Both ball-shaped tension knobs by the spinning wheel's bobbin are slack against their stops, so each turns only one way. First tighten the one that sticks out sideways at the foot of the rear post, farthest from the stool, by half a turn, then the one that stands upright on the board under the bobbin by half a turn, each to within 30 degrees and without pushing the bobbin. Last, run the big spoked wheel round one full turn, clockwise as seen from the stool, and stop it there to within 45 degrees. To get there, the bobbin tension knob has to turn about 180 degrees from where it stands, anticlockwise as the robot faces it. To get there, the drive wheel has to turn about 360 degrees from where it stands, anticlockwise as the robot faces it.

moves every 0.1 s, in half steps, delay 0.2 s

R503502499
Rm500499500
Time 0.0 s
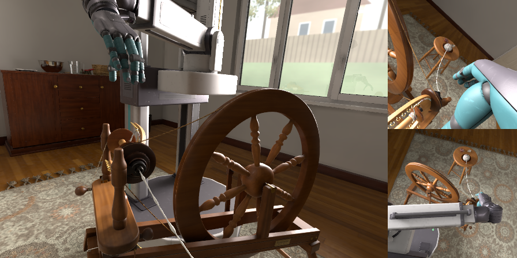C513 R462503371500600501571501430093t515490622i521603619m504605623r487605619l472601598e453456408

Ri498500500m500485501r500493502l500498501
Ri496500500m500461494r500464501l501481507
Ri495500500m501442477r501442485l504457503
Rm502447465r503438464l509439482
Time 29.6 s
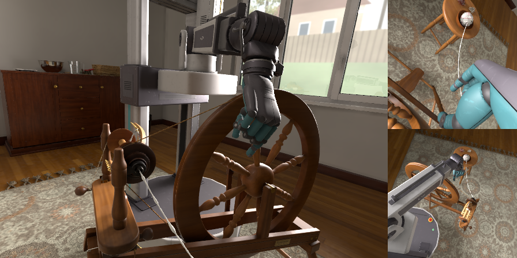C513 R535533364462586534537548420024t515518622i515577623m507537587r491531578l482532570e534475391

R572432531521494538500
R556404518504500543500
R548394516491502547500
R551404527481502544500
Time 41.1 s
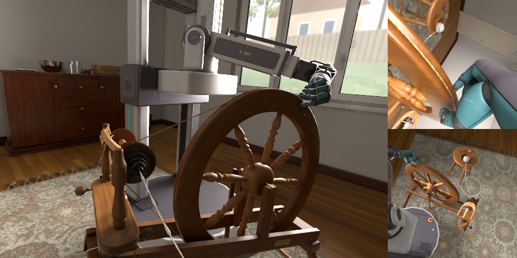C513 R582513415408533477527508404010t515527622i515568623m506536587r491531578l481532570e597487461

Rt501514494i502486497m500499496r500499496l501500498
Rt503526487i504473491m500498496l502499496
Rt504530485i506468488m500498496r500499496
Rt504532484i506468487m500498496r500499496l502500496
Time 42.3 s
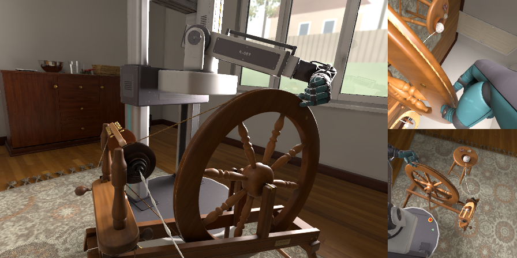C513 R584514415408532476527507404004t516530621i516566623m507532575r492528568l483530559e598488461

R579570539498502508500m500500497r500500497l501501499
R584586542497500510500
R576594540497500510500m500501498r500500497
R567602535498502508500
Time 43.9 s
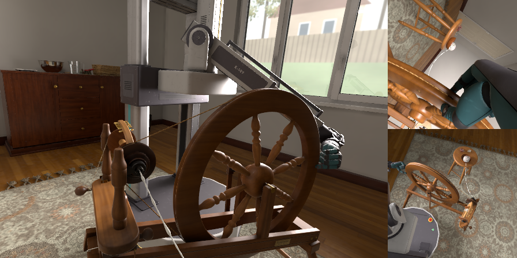C513 R615569432404512474526503404003t517532621i515568623m507533570r492528565l483531556e635547475

R502498501501502498500
Rt500522490i504472491
Rt500508497i501490498r500500499
Rt500499500i499500500r500500501l501500500
Ri499500500r500500499l500500499
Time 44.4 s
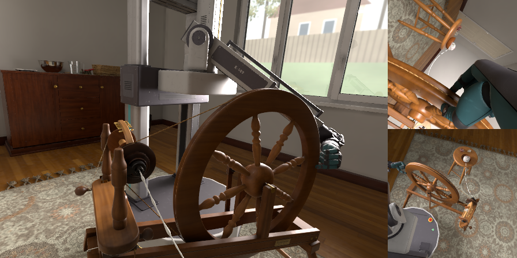C513 R615569432404512474526503404003t517532621i516568623m507533570r492528565l483531556e635547475

Rt500499500i500499500r500500499l499500500
Rt500499500i500499500r500500499l500500501
Rt500497500i501501500l500500501
Ri501501500
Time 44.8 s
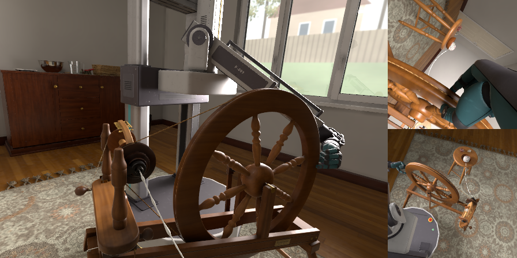C513 R616569432404513475526503403006t517530622i515571623m507533570r492528565l483531556e636546475

Ri501501500
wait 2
Rt499497500i499500500m500500503r500501505l500499505
R501504498m499502511l500500509
R512506504t499494500i499504499m500501508r500501505l500500506
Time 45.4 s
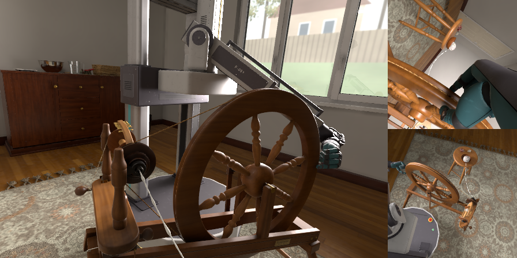C513 R616569432404513475526503403010t517527622i516572623m507533570r492528566l483531557e636546475

R526510511t499492501i499507500m499503511r499502508l500501508
R547518522t499490501i500510500m500502507l500501506
R565524532t499489500i500511499m500502507r499502506l500501506
R573526536t500488500i500512499m500501503
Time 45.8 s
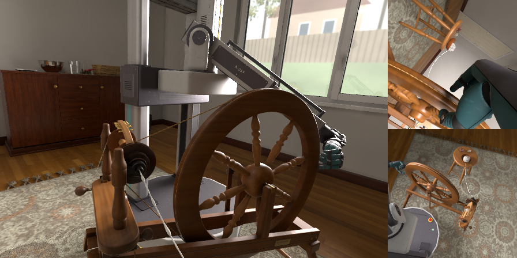C513 R621571435404513475526503403022t515519622i515578623m506535583r492530575l482531567e641548477

R571526537t500489500i500510499m500501502l500501502
R563524531l500501502
R552520525i500502500
R530512516i500499500
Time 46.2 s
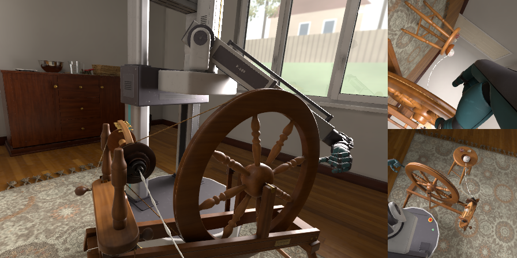C513 R636576443404512475526503403042t515506622i515591622m506536586r491532578l482532570e656554483

hold
hold
hold
hold
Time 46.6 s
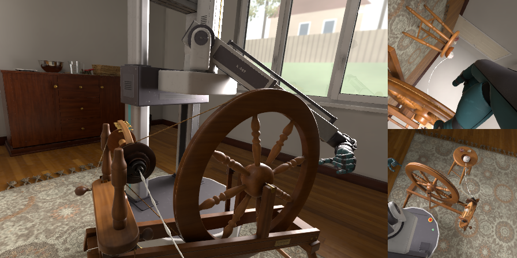C513 R640577445404513475526503403043t515505622i515590622m506536586r491532578l482532570e660555485

hold
hold
hold
hold
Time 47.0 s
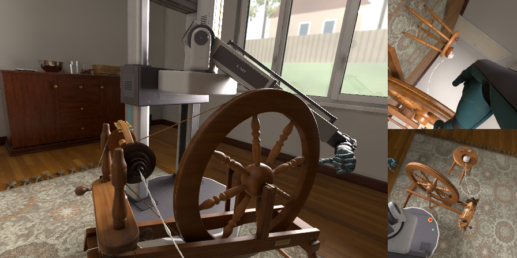C513 R640577445404513475526503403043t515505622i515590622m506536586r491532578l482532570e660555485

hold
hold
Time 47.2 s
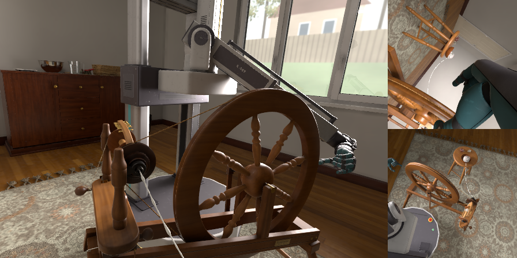C513 R640577445404513475526503403043t515505622i515590622m506536586r491532578l482532570e660555485

hold
hold
hold
hold
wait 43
done
